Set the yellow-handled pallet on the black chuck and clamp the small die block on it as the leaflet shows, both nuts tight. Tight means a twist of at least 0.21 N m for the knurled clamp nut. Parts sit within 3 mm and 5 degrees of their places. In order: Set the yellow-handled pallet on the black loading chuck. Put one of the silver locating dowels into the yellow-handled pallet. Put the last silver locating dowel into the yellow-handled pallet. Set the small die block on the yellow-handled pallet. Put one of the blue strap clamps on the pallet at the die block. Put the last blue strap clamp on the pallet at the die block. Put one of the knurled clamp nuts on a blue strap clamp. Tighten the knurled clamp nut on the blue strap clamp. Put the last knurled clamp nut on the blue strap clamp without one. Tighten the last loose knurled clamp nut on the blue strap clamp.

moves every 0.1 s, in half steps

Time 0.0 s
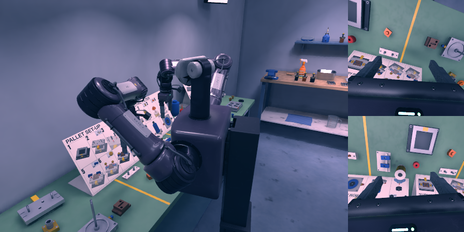C523 R487624550500600500468500405110e562553541 L450630471500600500467500405110e448548396

R501498496 L501498496
R503494497 L501494496
R502482499e496482501 L503482497e499484504
R500466498e495466503 L502468499e499468504
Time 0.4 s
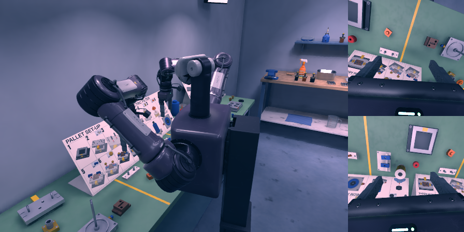C523 R487621550500600500468500405110e562551541 L450627471500600499467500405110e449546395

R501454496e496456501 L503456497e501458504
R503446497e497452497 L501448496e504456501
R503448497e497454497 L501448496e503456503
R501458496e496458501 L501458496e501460504
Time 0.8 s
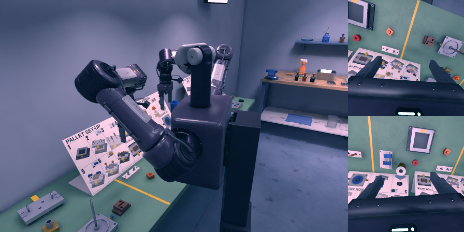C523 R487610550500600500467500405110e561541540 L450616471500600499467500405110e449536395

R501462496e496460501 L502462499e499462504
R500462498e496460501 L502462499e499462504
R503460497e496460501 L500460498e499462504
R503460497e497462503 L501462496e499462504
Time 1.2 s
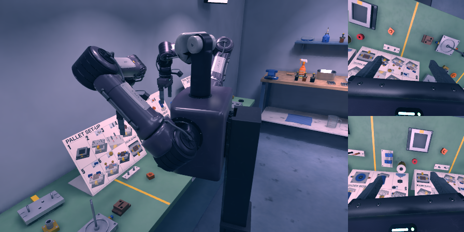C523 R487602550500600500468500405110e561532540 L450607471500600499467500405110e449527395

R501470496e496466507 L503472497e495466505
R501486496e496480507 L503488497e495482505
L501498496
hold
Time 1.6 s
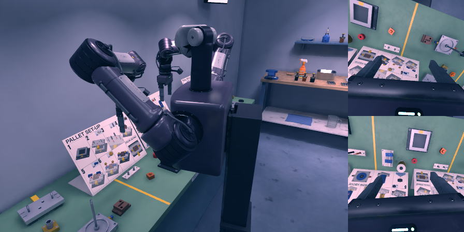C523 R487599550500600500468500405110e561528541 L450605471500600499467500405110e448523396

hold
hold
hold
B501508491
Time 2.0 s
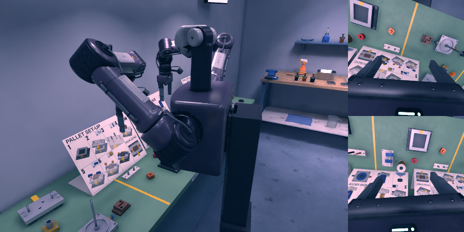C523 R487599550500600500467500405110e561528541 L450605471500600499467500405110e448523396

B504522476
B507537461
B509546452
B510549450
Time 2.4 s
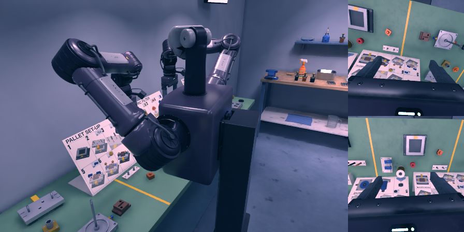C523 R494599539500600500456500410110e565528525 L446605466500600499456500410110e437523391

B509544455
B506532466
B503515483
hold
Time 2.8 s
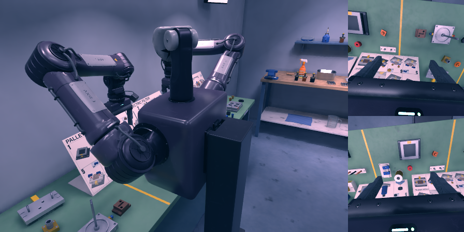C523 R496599531501600500448500414110e568528508 L442605462501600500448500414110e427523390

hold
hold
hold
hold
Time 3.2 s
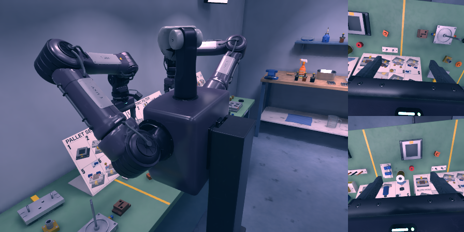C523 R498599533500600499449499414110e568528509 L444605464500600499448499414110e427523391

hold
hold
hold
hold
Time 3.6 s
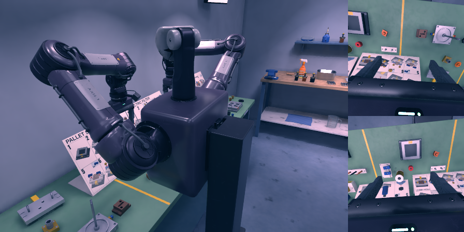C523 R497599533500600500449500414110e568528509 L444605464500600499448500414110e427523390

L491506496500494500500e501496496
L474514487500488500500e503492488
L452526479502478500500e502492484
L432538476502468500500e486506482
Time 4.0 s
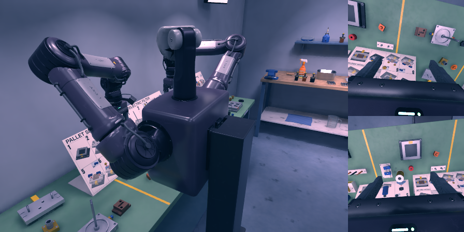C523 R497599533500600500449500414110e568528509 L436610462500600500460500408110e427521388

L415546476500462500500
L407554476500458500500
L405556476502454500500
L404556473502454500500
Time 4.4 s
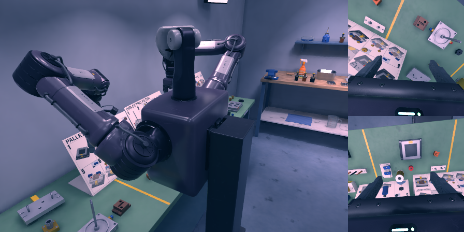C523 R497599533500600500449500414110e568528509 L415622457501600500493500400110e419528384

L405554469500456500500
L407554470500456502500e464548495
L406556472500454502500
L406556474502456500500
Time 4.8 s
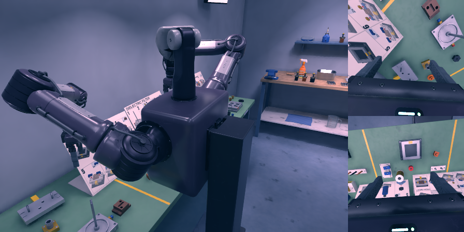C523 R497599533500600500449500414110e568528509 L393635451501600500527499404110e411538382

L406556474501456502500
L406558474500456502500
L409560475500458502500
L411564475501458502500
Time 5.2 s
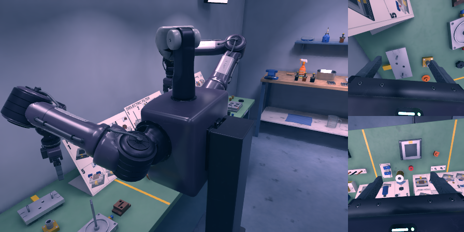C523 R497599533500600500449500414110e568528509 L375647446500600499554499416110e406549383

L417570477502460500500
L425576479502464500500
L440578483501472502500e491578529
L460574488500482502500e495574528
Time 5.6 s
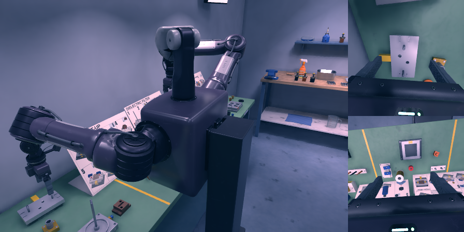C523 R497599533500600500449500414110e568528509 L357666442500600500576500435110e403564388

L482556491500490500500
L495534497502496500500
L500514498
hold
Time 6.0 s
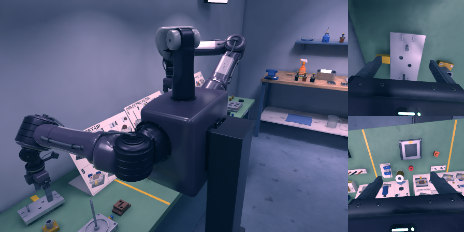C523 R497599533500600500449500414110e568528509 L355673441500600500578500438110e403571391

L502498499
hold
hold
hold
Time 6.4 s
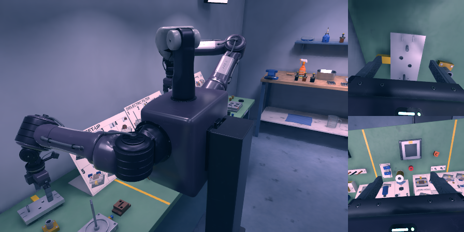C523 R497599533500600500449500414110e568528509 L355673441500600500578500438110e403571391

L503498495
hold
L501496494
hold
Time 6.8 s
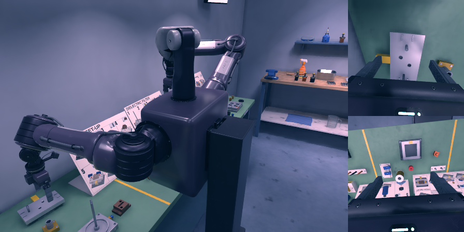C523 R497599533500600500449500414110e568528509 L355672441500600500578500438110e403571390

hold
L503500497
L503504497
L502512499
L502524499
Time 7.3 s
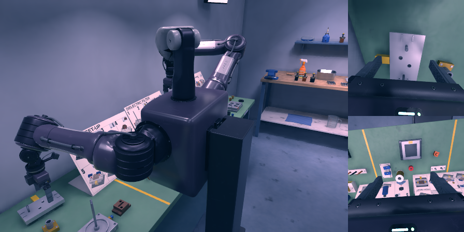C523 R497599533500600500449500414110e568528509 L355674441500600500578500438110e403572390

L504540499
L502546499
L502542499
L503534497
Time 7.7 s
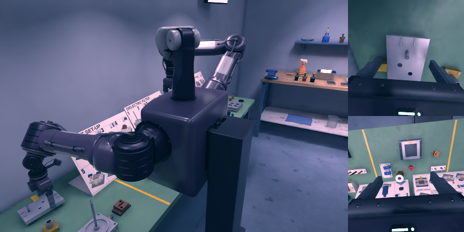C523 R497599533500600500449500414110e568528509 L355683442500600500578500438110e404578393

L501526496
L501516496
hold
L503500497
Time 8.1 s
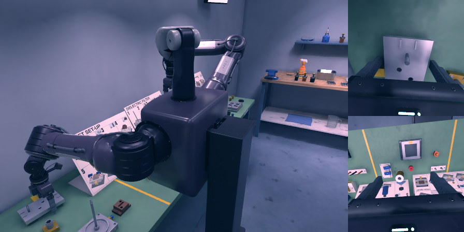C523 R497599533500600500449500414110e568528509 L355687442500600500578500438110e404581394

L503498497500500500466
hold
hold
hold
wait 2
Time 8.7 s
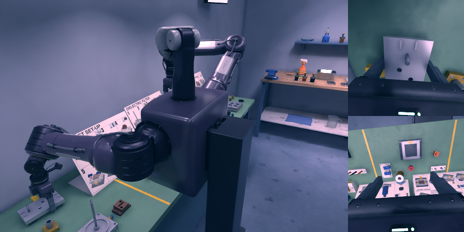C523 R497599533500600500449500414110e568528509 L355687442500600500578500438090e404581395

hold
hold
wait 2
L503484497
L503466495500498500500
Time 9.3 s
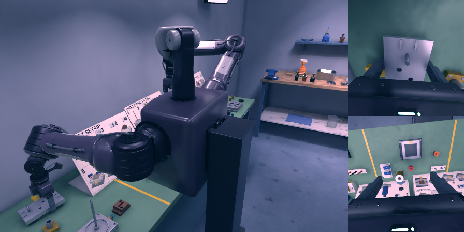C523 R497599533500600500449500414110e568528509 L356686442501600500578499438090e404581394

L506436493500492502500
L516416487500486502500
L533406475500476502500
L546414464500464502500
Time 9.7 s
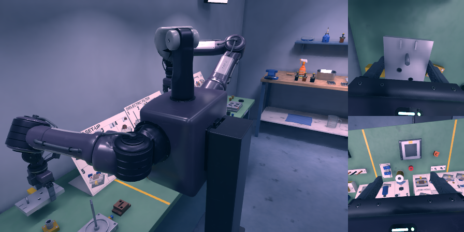C523 R497599533500600499449500414110e568528509 L360670438500600500587500451090e401569384

L554436460500456502500
L556456459500452500500
L556470461500452500500
L554478460500454500500
